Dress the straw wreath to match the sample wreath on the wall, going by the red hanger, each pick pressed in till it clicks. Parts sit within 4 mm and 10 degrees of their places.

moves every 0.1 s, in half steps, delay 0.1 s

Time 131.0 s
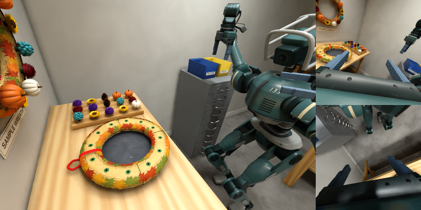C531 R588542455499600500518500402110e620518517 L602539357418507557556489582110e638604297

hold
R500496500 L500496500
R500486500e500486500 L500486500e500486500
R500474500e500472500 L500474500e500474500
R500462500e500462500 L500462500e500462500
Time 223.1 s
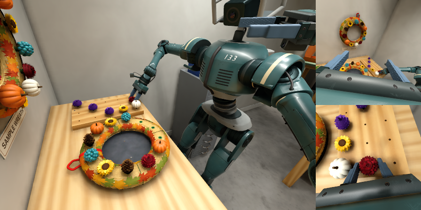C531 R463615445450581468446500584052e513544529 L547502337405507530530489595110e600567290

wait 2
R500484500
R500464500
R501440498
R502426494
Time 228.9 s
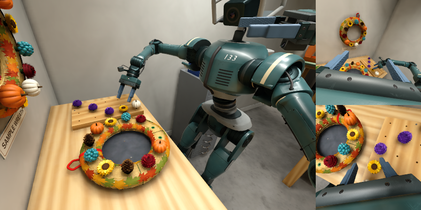C531 R456599417471580448413500549064e497543516 L547502337405507531530489595110e600567290

R495518507501496498500
R500510500
hold
hold
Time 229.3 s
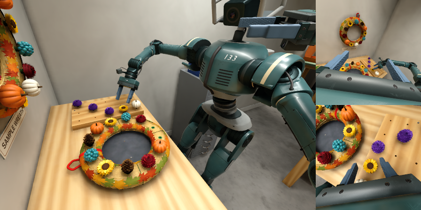C531 R455602419473581447411500546064e498543517 L547502337405507531530489595110e600567290

hold
R501526498
R501550498
R500560500499500502500
R499554502
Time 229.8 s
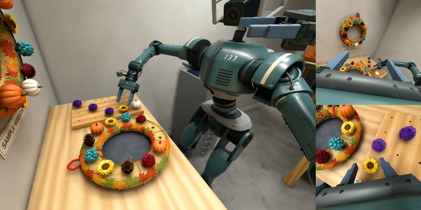C531 R455607419473581447411500546064e497545516 L547502337405507531530489595110e600567290

R502538501
R500520500500500500460
R500508500500500500460
R500504500500500500460
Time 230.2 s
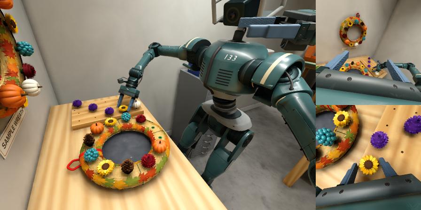C531 R455615419472580447411500546060e497547515 L547502337405507531530489595110e600567290

R500504500501500498490
R500504500501500498490
R500504500500500500490
hold
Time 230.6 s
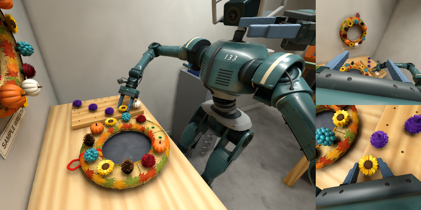C531 R455615419473580447411500546054e497547515 L547502337405507530530489595110e600567290

hold
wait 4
R500484500
R500462500
R501434498
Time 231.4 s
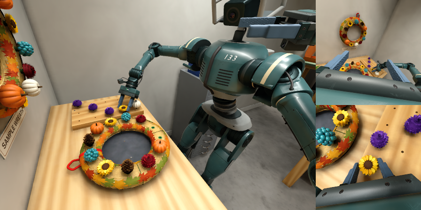C531 R455615419472580447411500546054e497547515 L547502337405507531530489595110e600567290

R507418493
R524416475e495476497
R541422455e482476480
R556438437e472480464
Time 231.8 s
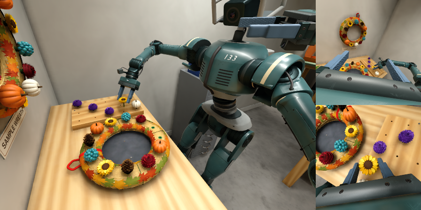C531 R457599417472580447411500546054e498543516 L547502337405507531530489595110e600567290

R567458427
R572476421
R573486419
R574494420
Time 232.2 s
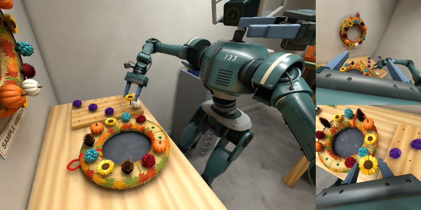C531 R470589402472580447411500546054e490540506 L547502337405507530530489595110e600567290

R574496420e459496401
R576498419e464492390
R574500417e470494389
R577504417
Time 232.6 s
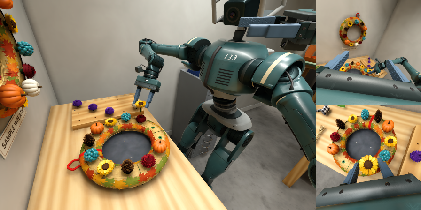C531 R486588385473580447411500546054e481539486 L547502337405507530530489595110e600566290

R574504417
R568516426
R561526433e504512396
R544538450
